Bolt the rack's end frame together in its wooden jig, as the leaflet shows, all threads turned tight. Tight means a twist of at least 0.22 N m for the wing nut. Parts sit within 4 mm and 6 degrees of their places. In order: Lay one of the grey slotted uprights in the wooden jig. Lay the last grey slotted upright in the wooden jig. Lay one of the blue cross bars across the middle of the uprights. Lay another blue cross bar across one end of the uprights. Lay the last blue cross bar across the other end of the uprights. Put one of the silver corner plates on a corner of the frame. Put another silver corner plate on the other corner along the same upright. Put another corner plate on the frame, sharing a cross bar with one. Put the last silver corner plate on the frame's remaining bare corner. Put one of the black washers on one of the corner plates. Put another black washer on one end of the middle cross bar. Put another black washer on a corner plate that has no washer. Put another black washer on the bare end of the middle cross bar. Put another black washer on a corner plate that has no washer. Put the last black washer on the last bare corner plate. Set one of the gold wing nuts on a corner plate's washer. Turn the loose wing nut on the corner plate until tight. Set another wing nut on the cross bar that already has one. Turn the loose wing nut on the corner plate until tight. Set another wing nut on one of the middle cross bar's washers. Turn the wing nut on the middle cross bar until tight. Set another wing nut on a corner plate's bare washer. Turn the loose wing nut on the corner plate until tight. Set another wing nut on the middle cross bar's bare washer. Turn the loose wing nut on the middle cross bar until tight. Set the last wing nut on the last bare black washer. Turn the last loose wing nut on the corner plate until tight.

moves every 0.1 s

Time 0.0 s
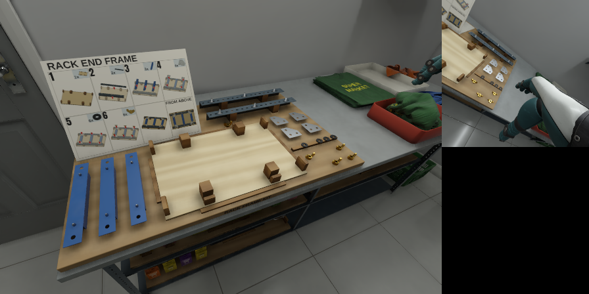C543 R628549355500600500466500594096t515488623i521606624m504606625r487607622l472604602e619545270 E480535

R499499498
E497510
E492534
E485563
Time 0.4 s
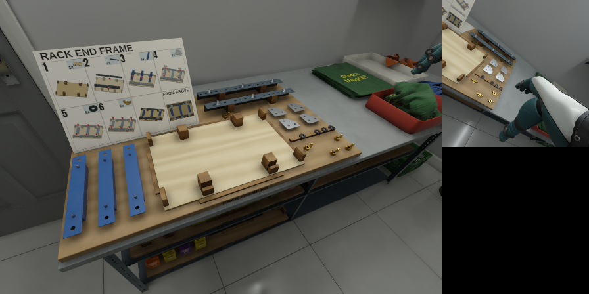C546 R626548358500600500464500593096t515488623i521606624m504606625r487607622l472604602e618544273 E479539

E480581
E480578
E486554
hold
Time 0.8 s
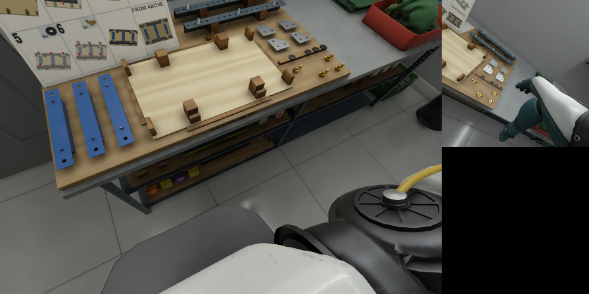C563 R616542371500600500457500590096t515488623i521606624m504606625r487607622l472604602e614539286 E474556

hold
hold
hold
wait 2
R499498498
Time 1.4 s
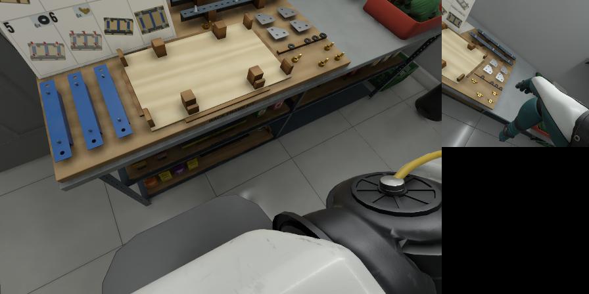C564 R615542372500600500457500590096t515488623i521606624m504606625r487607622l472604602e614538287 E474557

R499495498e501496498
R499489497e502487495
R499483497501500500500e503476492
R500478497e503463487
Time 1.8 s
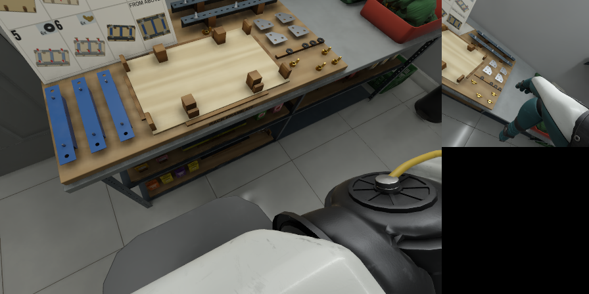C564 R614542373500600500457500590096t515488623i521606624m504606625r487607622l472604602e613537286 E474557

R500473497e502452485
R500468498e500443485
R499469499e498450490
R498472499e498458494
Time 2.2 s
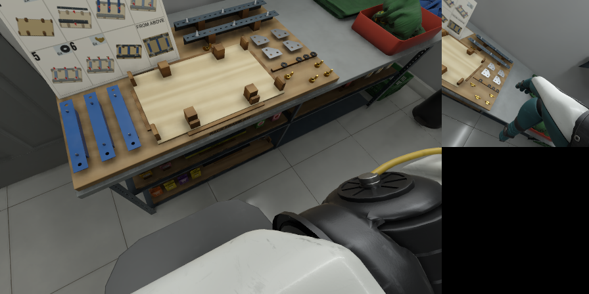C562 R612541377500600500456500590096t515488623i521606624m504606625r487607622l472604602e612528285 E474557

R498475499e499465496
R499477499e499469497
R499479499e499473498
R499479499e499473499
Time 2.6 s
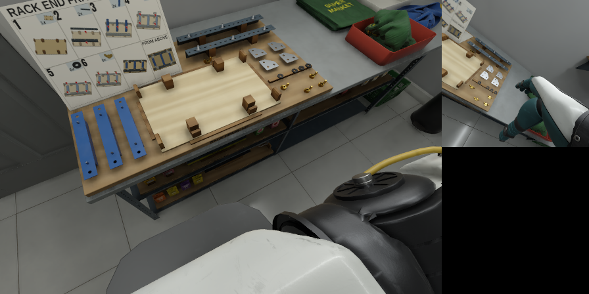C560 R611542380500600500456500590096t515488623i521606624m504606625r487607622l472604602e610524286 E474557

R498477499e498471499
R498477499e499471499
R498479499e499474500
R498478499e499473500
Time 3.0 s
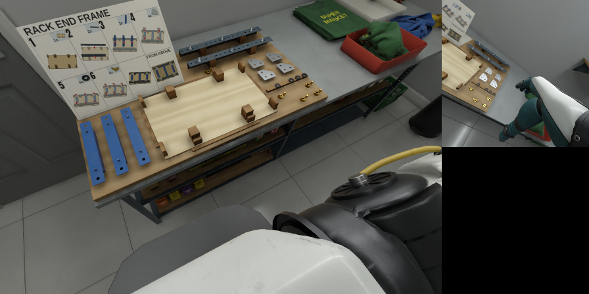C559 R610543383500600500456500590096t515488623i521606624m504606625r487607622l472604602e608522288 E474557

R499477499e498473500
R498479499e499475500
R498480499e499477501
R498480499e499477501
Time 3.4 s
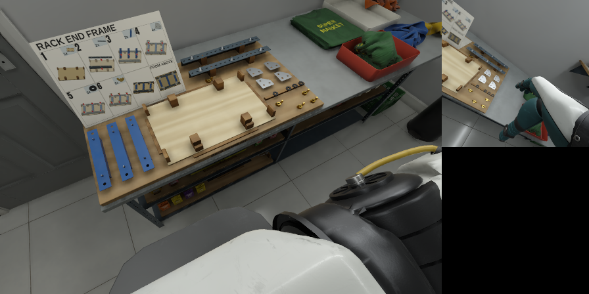C558 R609543384500600500456500590096t515488623i521606624m504606625r487607622l472604602e607520289 E474557

R498480499e499476502
R498480499e499477501
R498481499e499479502
R498482499e499480502
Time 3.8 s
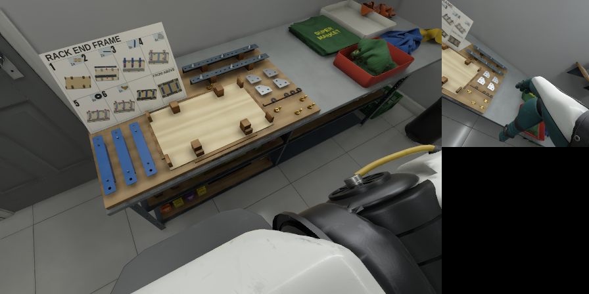C558 R608543386500600500456500590096t515488623i521606624m504606625r487607622l472604602e606519289 E474557

R498485499e501484502
R498489499e504492502
Re505499502
hold
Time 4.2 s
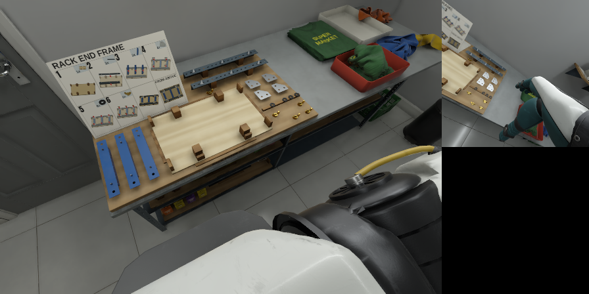C558 R608546386500600501456499590096t515488623i521606624m504606625r487607622l472604602e607521290 E474557

hold
hold
R498498498
hold
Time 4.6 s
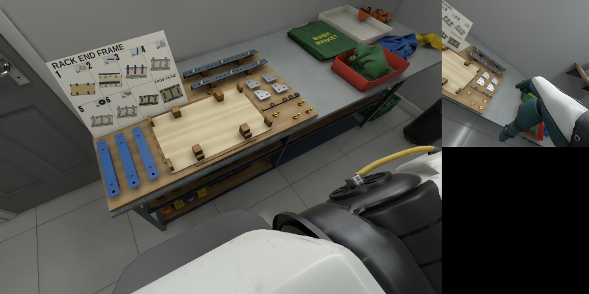C558 R608546386500600500456499590096t515488623i521606624m504606625r487607622l472604602e607521290 E474557

B500499502
B500495507
B499490513
R500500500499500500500 B499485519
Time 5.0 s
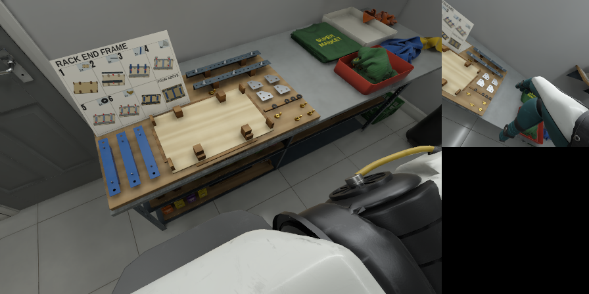C558 R608546386500600501456499590096t515488623i521606624m504606625r487607622l472604602e608521290 E474557

B498481525
B498476532
B498472538
R498498499 B499468542
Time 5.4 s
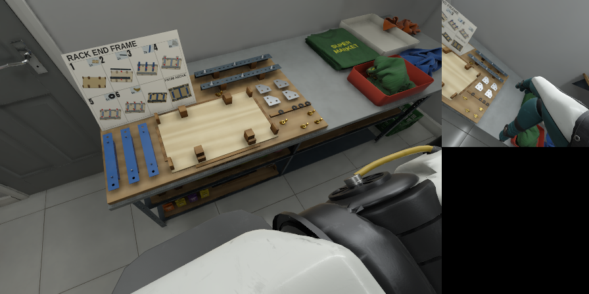C558 R608546386500600500456500590096t515488623i521606624m504606625r487607622l472604602e606520288 E474557

B498465546
B498462550
B498460553
B498457556
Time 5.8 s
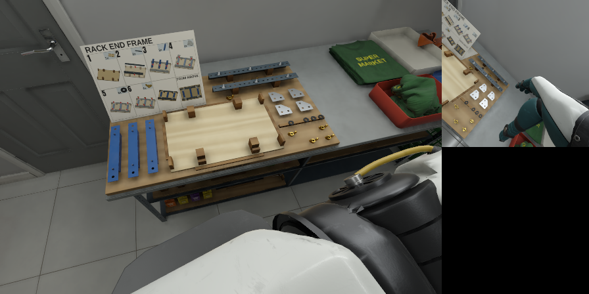C558 R608546386500600500456500590096t515488623i521606624m504606625r487607622l472604602e606520288 E474557

B498456559
B498455560
B498455560
B498455559
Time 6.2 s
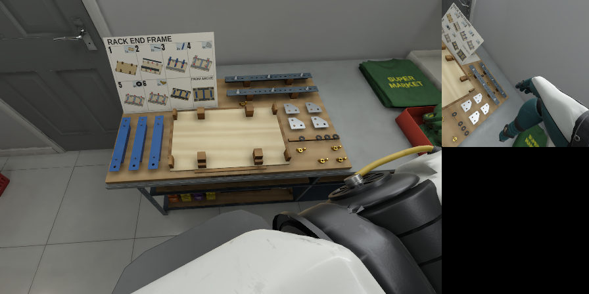C558 R608546386500600500456500590096t515488623i521606624m504606625r487607622l472604602e605520287 E474557

B499456558
B499457557
B498459555
B498461552
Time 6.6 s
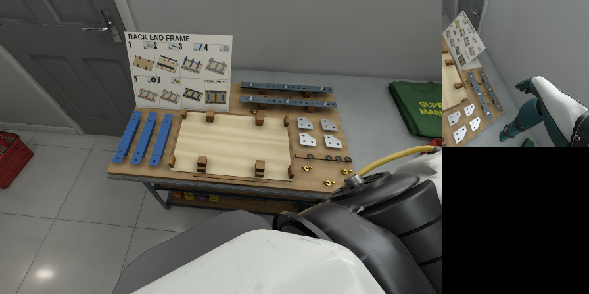C558 R608546386500600500456500590096t515488623i521606624m504606625r487607622l472604602e605520287 E474557

B498464548
B498467543
B498471539
B499475533
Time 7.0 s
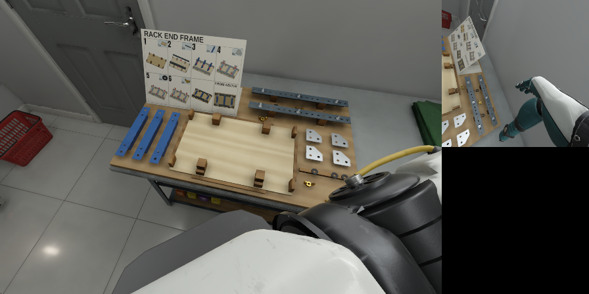C558 R607546386500600500456500590096t515488623i521606624m504606625r487607622l472604602e605520288 E474557

B499479528
B499484522
B499489516
B499494509
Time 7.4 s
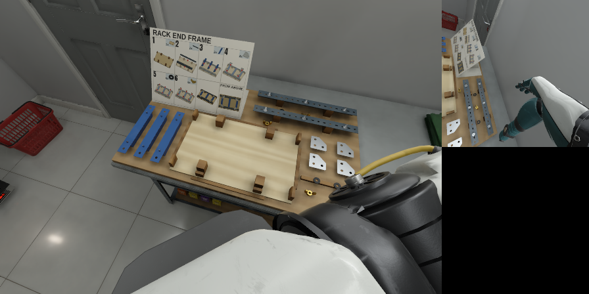C558 R607546386500600500456500590096t515488623i521606624m504606625r487607622l472604602e606520289 E474557

hold
hold
hold
hold
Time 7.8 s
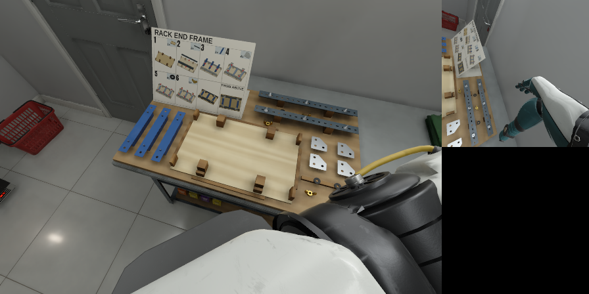C558 R608545386500600500456500590096t515488623i521606624m504606625r487607622l472604602e607520290 E474557

hold
hold
hold
hold
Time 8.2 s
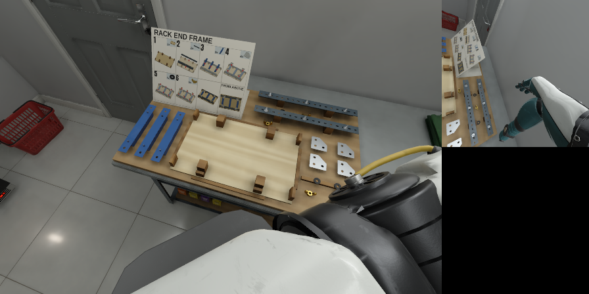C558 R608546386500600500456500590096t515488623i521606624m504606625r487607622l472604602e606520290 E474557

hold
R499500499
R502504500500502500500
R505510503500504500500
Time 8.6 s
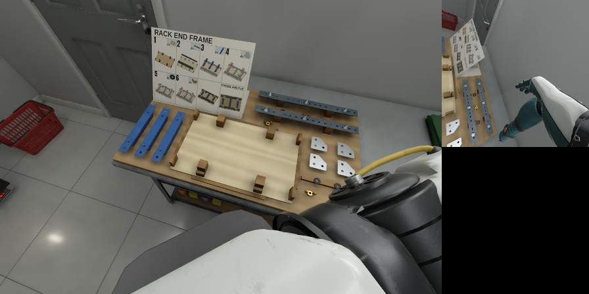C558 R609546386500600500457500590096t515488623i521606624m504606625r487607622l472604602e607521290 E474557

R509517505499506500500
R513524508499507500500
R516531510499509501500
R517536511499511501500
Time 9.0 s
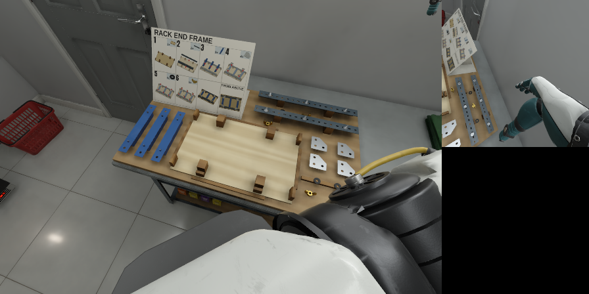C558 R614555390499600499466501594096t515488623i521606624m504606625r487607622l472604602e608528293 E474557

R517543512499513500500
R515549514499514500500
R513555515499515500500e499548513
R510557514499515500500e495549514
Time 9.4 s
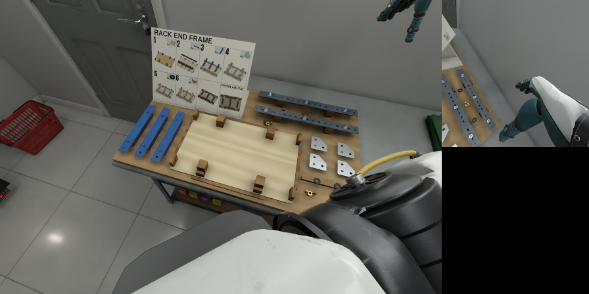C558 R621577396497600497486503599096t515488623i521606624m504606625r487607622l472604602e608543297 E474557

R505560515499515500500e493554514
R500562514499515499500
R494563514499514499500
R488561513500513499500
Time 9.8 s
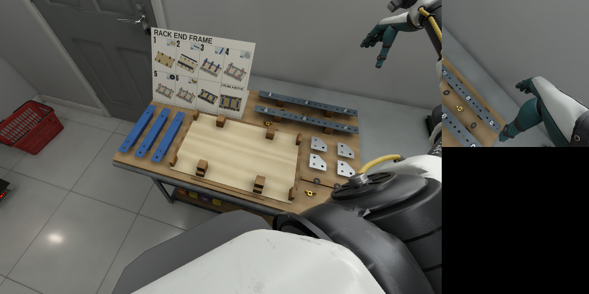C558 R622602403496600496506504600096t515488623i521606624m504606625r487607622l472604602e604563302 E474557

R482560513500512499500
R478556512501511498500
R473551512501510498500
R471545510501509498500
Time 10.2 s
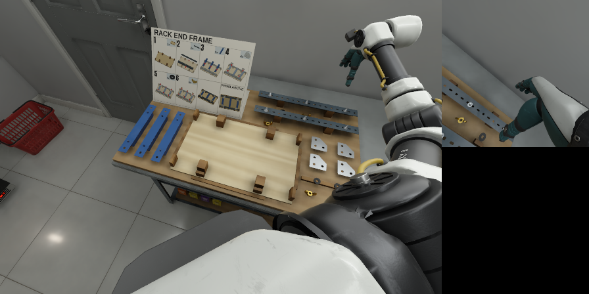C558 R615622407497600497519504598096t515488623i521606624m504606625r487607622l472604602e595580306 E474557

R469540509501508498500
R470533507501506498500
R471527506502505498500
R474522505
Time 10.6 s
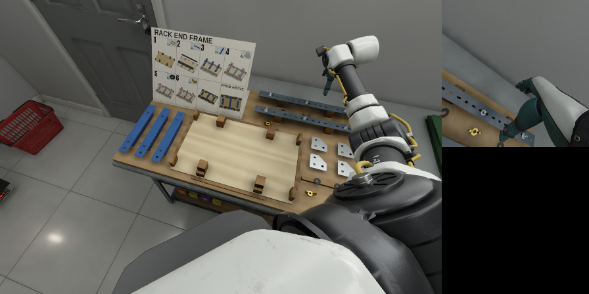C558 R602637412499600499529501596096t515488623i521606624m504606625r487607622l472604602e585593308 E474557

R478517503501503499500
R483511502
R489506501501501500500
hold
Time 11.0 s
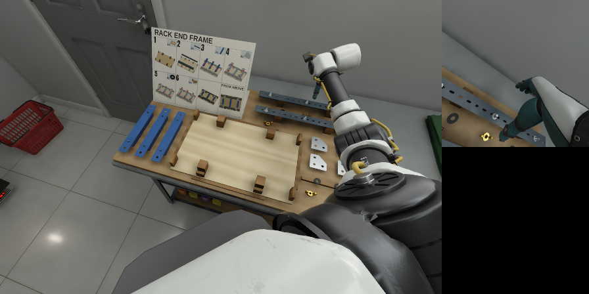C558 R597642413500600499531501595096t515488623i521606624m504606625r487607622l472604602e579597309 E474557

hold
R499498498
hold
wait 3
R499497497
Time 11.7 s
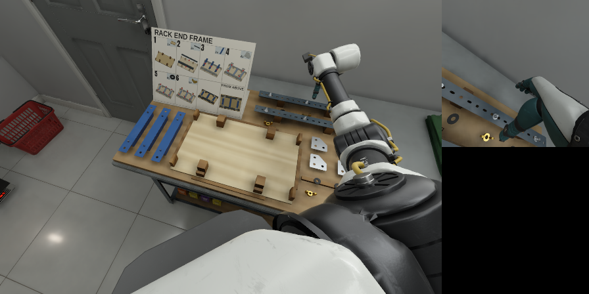C558 R596643413500600500531500595096t515488623i521606624m504606625r487607622l472604602e579597309 E474557

R499496497
R499496497
hold
hold
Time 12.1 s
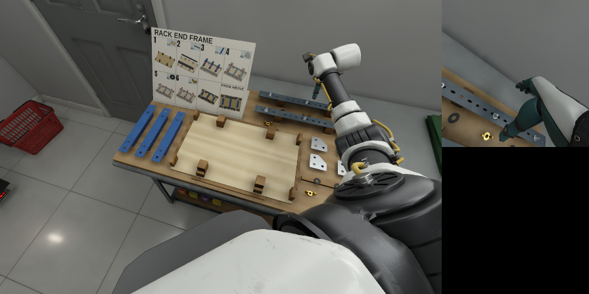C558 R596642413500600500531500595096t515488623i521606624m504606625r487607622l472604602e579598309 E474557

hold
Rt500510501m500488500r500492501l500492504
Ri501492502m500481501r500482503l498488506
Ri501481505m499482501r499481503l497487506
Ri501481503m500485500r500481501l499490503
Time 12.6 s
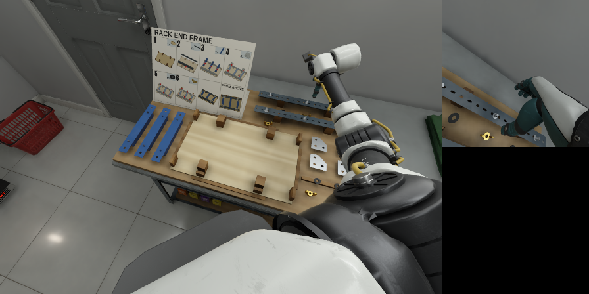C558 R596642413500600500531500595080t515498624i522597627m504589626r487591624l470593608e579598309 E474557

Ri500483502m500486500r500487499l500495501
Ri500497500m500486499r500491498l500497500
Rm500487499r500494498l501494501
Rl502493501
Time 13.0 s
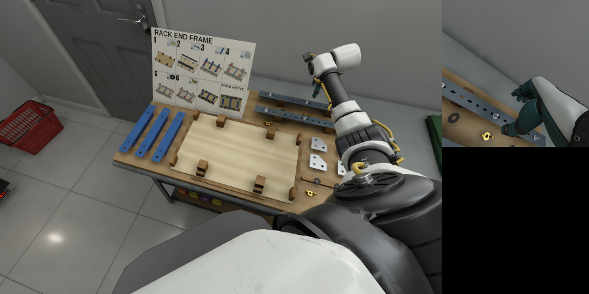C558 R596642413500600500531500595063t515498624i522580629m504571625r487576623l470586609e579597309 E474557

Rl502494500
Rl501496500
Rl501496499
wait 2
R497508501
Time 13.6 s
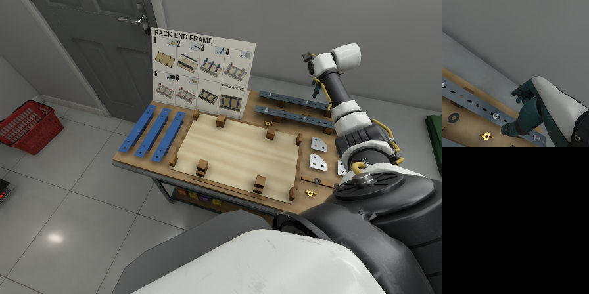C558 R596642413500600500531500595061t515498624i522581629m504567625r487574622l473576609e579597309 E474557

R496519503500500499500
R494527504
R494527504
R495524502
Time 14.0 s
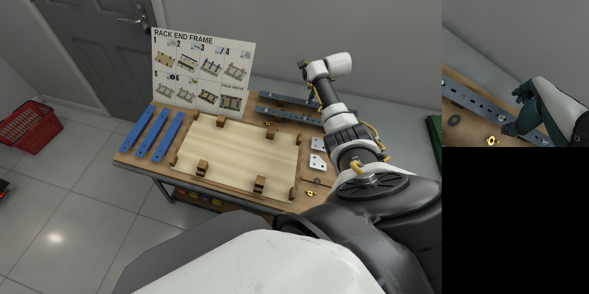C558 R595650414500600500531500595061t515498624i522581629m504567625r487574622l473576609e573600312 E474557

R497519499
R499515498
R499514498
R500512498
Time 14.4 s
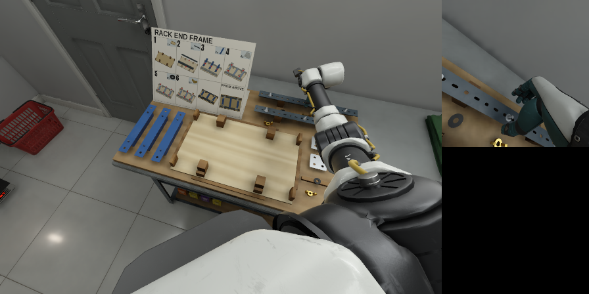C558 R594659415500600500531500595061t515498624i522581629m504567625r487574622l473576609e568600313 E474557

R500510498
R499505498
Rt500500501
hold
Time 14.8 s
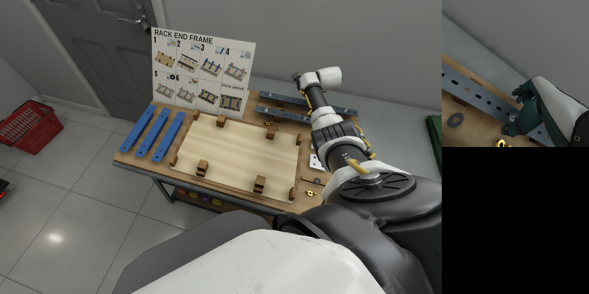C558 R594663415500600500531500595062t515497624i522581629m504567625r487574622l473576609e567600314 E474557

hold
Rt500501500
Rt500512499i500509499m500489499
Rt500512500i500488500m501484493
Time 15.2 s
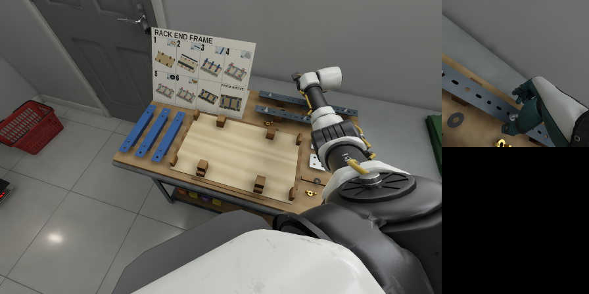C558 R594663415500600500531500595056t515502624i522584629m504561625r487574622l473576609e567600314 E474557

Rt500503500i500481500m501484492
Rt500510500i500481499m501485491
Rt501515499i500488498
Rt501520498i500492498m500488493
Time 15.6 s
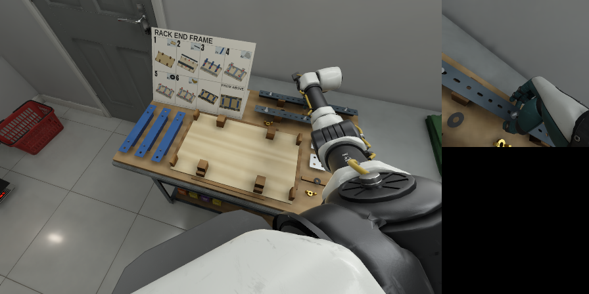C558 R594663415500600500531500595036t515505624i522562628m505549618r487574622l473576609e567600314 E474557

Rt501523497i499493498m501487491
Rt501525496i499493497m501487489
Rt501526497i499494497m502486489
Rt501526498i500495497m503486489
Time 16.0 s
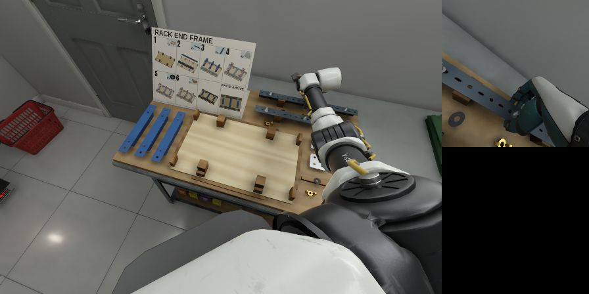C558 R594663415500600500530500595028t515509623i521553625m504550617r487574622l473576609e567601314 E474557

R500496499500500500500t500524499i500494497m502486489
hold
hold
R500494499t501503500i499494496m501488494
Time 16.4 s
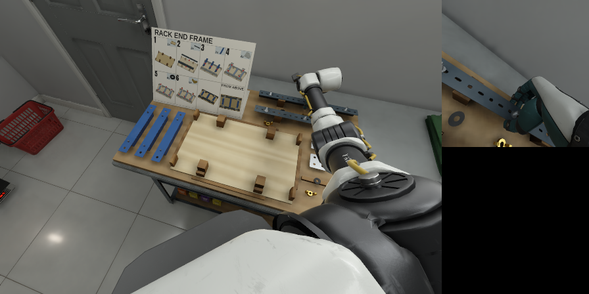C558 R594663415500600500530500595027t515508624i521550623m504550617r487574622l473576609e567601314 E474557

R499491499t501504500
R499487498t501506500
R499482497t501512501m500487491
R499475497t500515501m500486488
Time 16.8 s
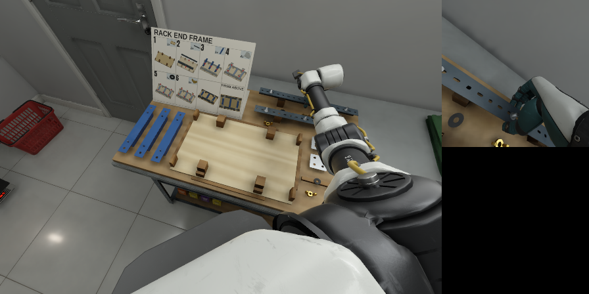C558 R594659414500600500530500595030t515503624i520548621m505547617r487574622l473576609e569601312 E474557

R499466497t500519501
R499459497
R499457498
R499469498500499500500t501509499m500495495
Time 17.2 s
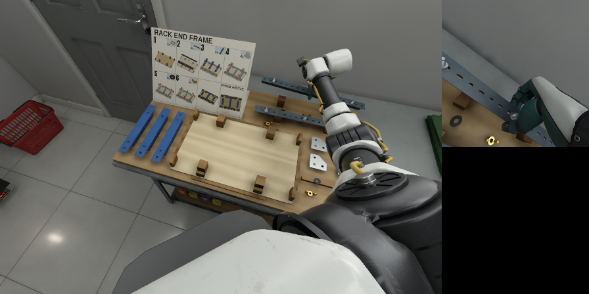C558 R594645414501600500530500595030t517503625i520548621m505547617r487574622l473576609e575599310 E474557

R498483498500496500500t499514498m500492493
R495494495499490500500t496517498m502489491
R492496493500484500500t494520498m502487489
R488496491500480500500t493521498
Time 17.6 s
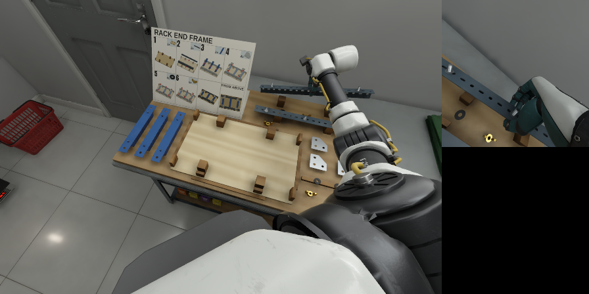C558 R592644413501600500515500599023t515509623i520548621m504547616r487574622l473576609e578598308 E474557

R485496489500478500500t493519499m501487488
R480495486500477500500
R474496483500478501500
R464497480500484501500
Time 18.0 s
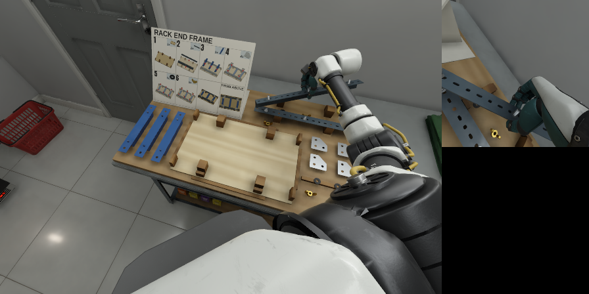C558 R583643408501600501486499599023t509510623i520548621m505548617r487574622l473576609e585597304 E474557

R454497477
R448497476499501500500
R448497477499509500500
R447497479499515500500
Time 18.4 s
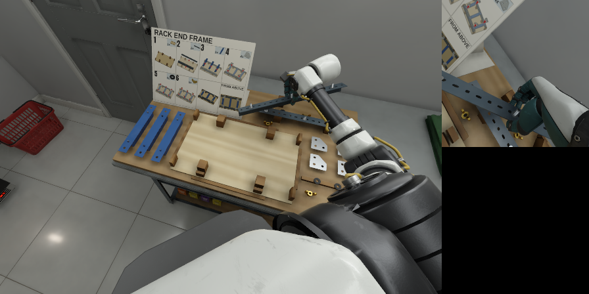C558 R564643399501600500489500599023t509510623i520548621m505548617r487574622l473576609e585603297 E474557

R447497479500518500500
R448497480500519500500
R448497480500519500500
R447497480499518500500
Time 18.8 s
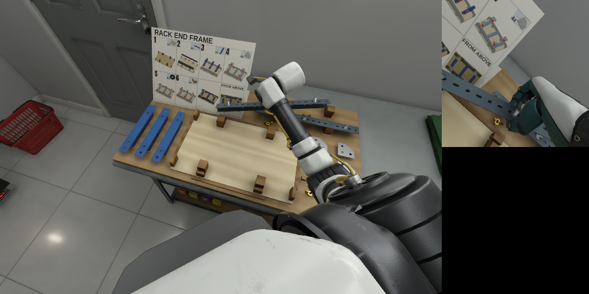C558 R544643392500600500515499599023t509510623i520548621m505548617r487574622l473576609e566617294 E474557

R448497481499516500500
R454497483499512500500
R462498486499509500500
R477503491500505499500
